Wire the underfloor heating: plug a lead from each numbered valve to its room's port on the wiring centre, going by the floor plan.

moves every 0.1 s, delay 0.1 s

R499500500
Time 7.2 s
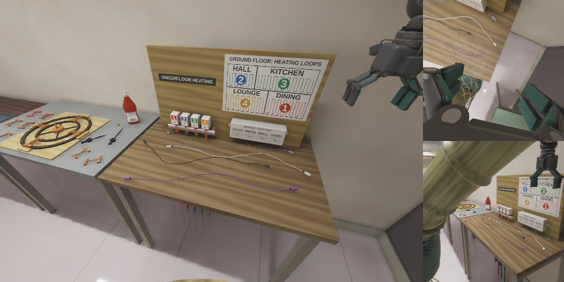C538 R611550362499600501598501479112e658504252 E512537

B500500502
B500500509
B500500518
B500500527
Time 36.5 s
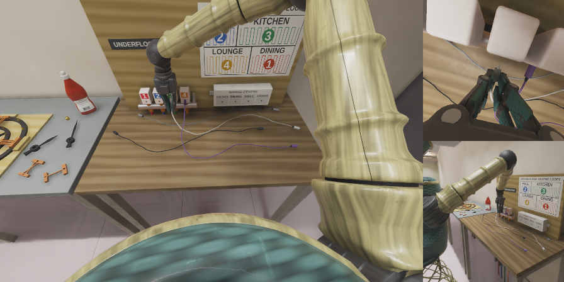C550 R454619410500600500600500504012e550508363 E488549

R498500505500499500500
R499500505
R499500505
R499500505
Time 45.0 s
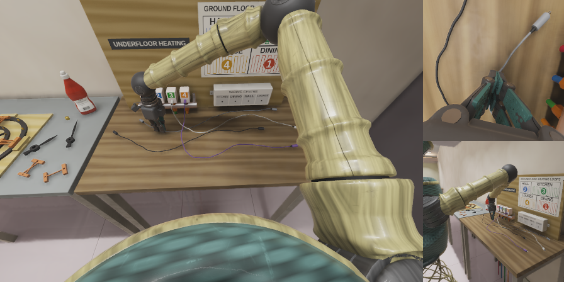C550 R439640393500600502522498597001e543527371 E488549

R502505480498493500500e503502501
R501504487499496500500e501501501
R500502493
hold
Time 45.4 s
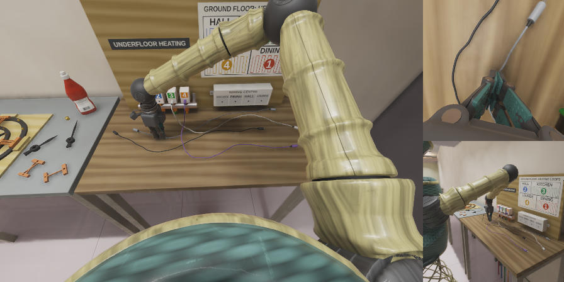C550 R440642385500600500513500599001e545527372 E488549

hold
hold
hold
hold
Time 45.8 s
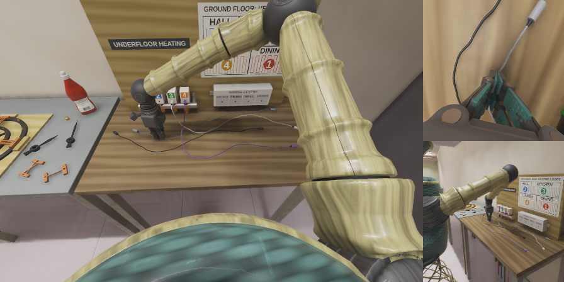C550 R440642385500600500513500599001e545528372 E488549

R500500500500500500519
hold
hold
hold
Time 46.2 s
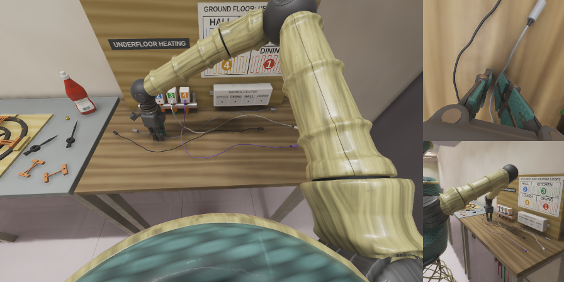C550 R440642385499600500513500599020e545528372 E488549

R500500500500500500510
R498495501
R495488502500500500520
R486482504500503500500
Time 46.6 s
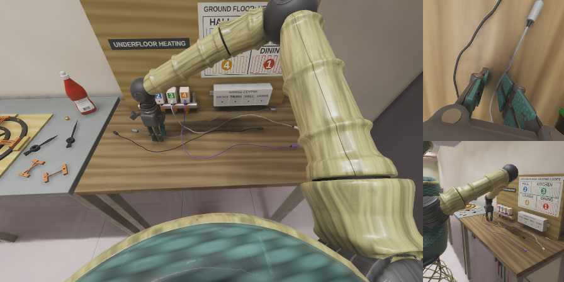C550 R439640385499600500513500599033e545527371 E488549

R475480508500507500500e482497497
R467484511500512500500e472500497
R464491513500517500500e466502496
R464495512500518500500e465504496
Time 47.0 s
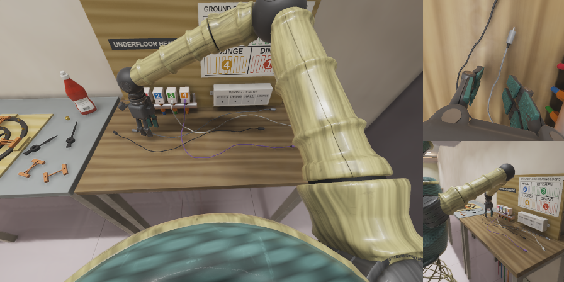C550 R426633390499600499530501595050e534526370 E488549

R467498511501516500500e468506496
R474501510501511500500
R482503508
R489502505500502501500
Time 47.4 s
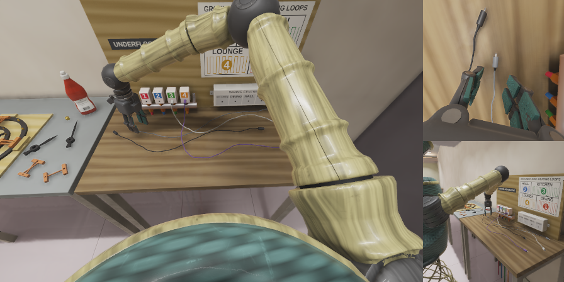C550 R415633394500600499545500589050e522529369 E488549

hold
hold
R500500500501499500478
R499501500501495500500
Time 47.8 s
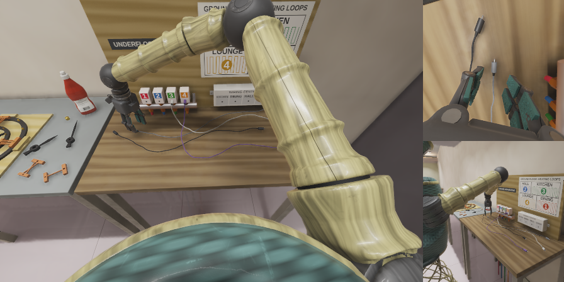C550 R413633395499600500546500589049e521529368 E488549

R498504500500490500500
R498508501500485500500
R498512501501483500500e499512504
R498515500501488500500e499513504
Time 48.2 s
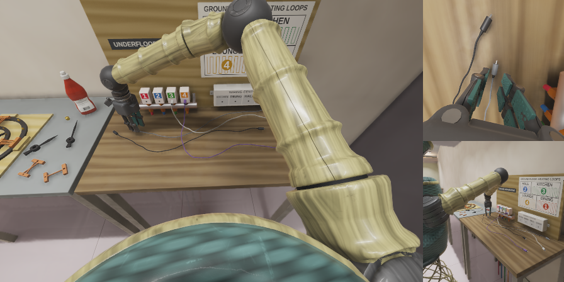C550 R413636395499600500530500595028e521531369 E488549

R499515500500495500500
R500512500
R501508500
R500504499
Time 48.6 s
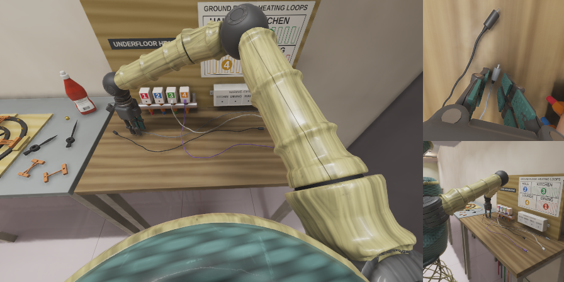C550 R412642395499600500523500597028e520536370 E488549

hold
hold
R500499500500500500472
hold
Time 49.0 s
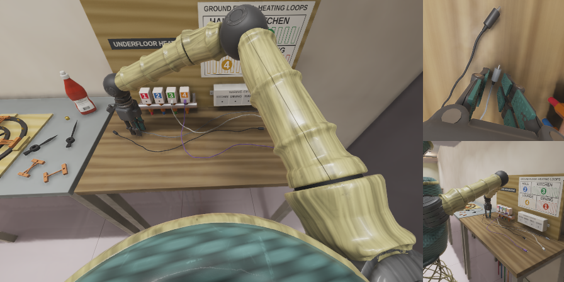C550 R412642395499600500523500597027e520536370 E488549

hold
R500500500
hold
hold
R502489500500501500500
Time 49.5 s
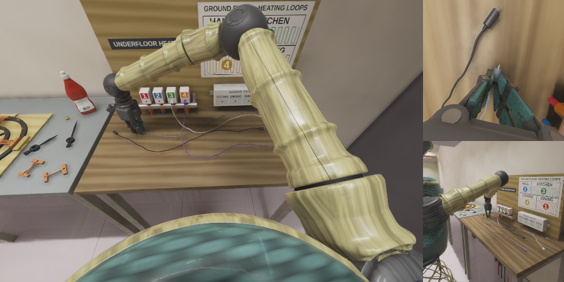C550 R412642395499600500523500597012e520536370 E488549

R506477500500504500500e509486498
R513469502500514500500e514479497
R519470503500525500500e517474495
R521474504500532500500e517473493
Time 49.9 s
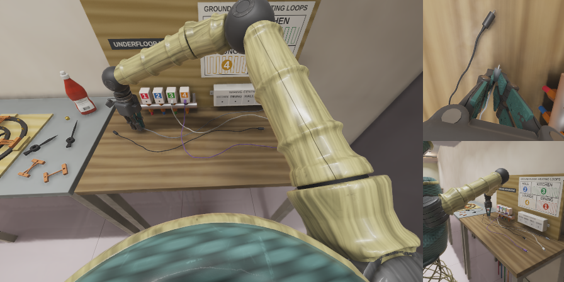C550 R416632396499600501537499593012e525527369 E488549

R522479505500536500500e515474492
R522482506499537500500e514476492
R523484507499537500500e513477492
R524487509500537500500e512479492
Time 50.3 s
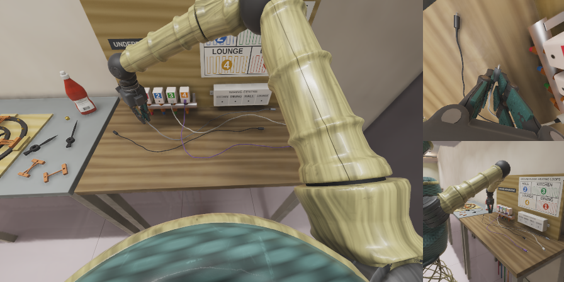C550 R426623398499600500579500561012e532516365 E488549

R523489511500537500500e511481492
R522492514500533500500e509485493
R519494516500527500500e508490496
R513498518500516499500
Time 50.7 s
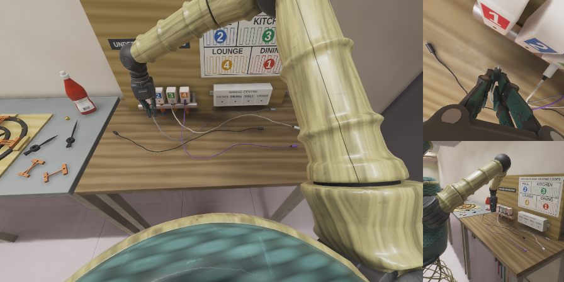C550 R436619403499600500599501514012e537509362 E488549

R508501518500506499500
R502502511
R500500503500500500500
hold
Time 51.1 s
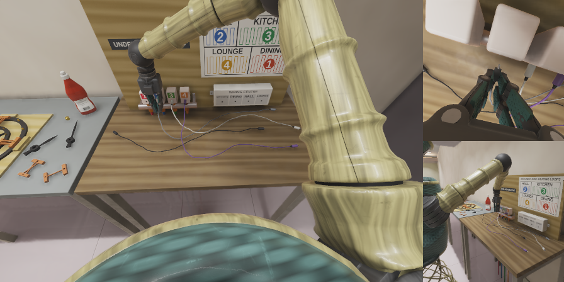C550 R439620409500600500600500504012e537511363 E488549

hold
hold
R500500501
R499500503
